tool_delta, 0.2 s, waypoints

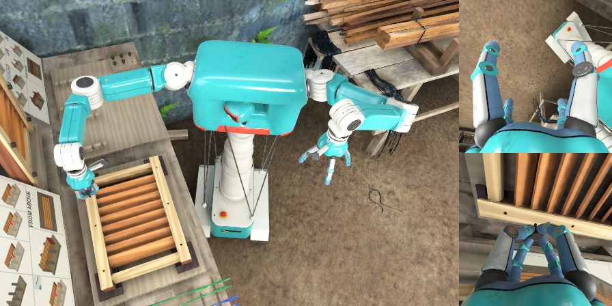R -423 1111 618, 0 100 -2, -20 -2 -98, 11, tips 0 -11 124, 13 0 123, 0 13 123, -12 0 122. L 352 911 638, 0 100 0, -100 0 5, 126, tips 0 73 123, 73 0 123, 0 -73 123, -73 0 123. Base. Camera 1253, 5 81 58, 100 -6 0

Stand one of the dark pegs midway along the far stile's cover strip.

R527545503498499513489t500507497i489499495m502488494r510499495 L501500500 B499500501
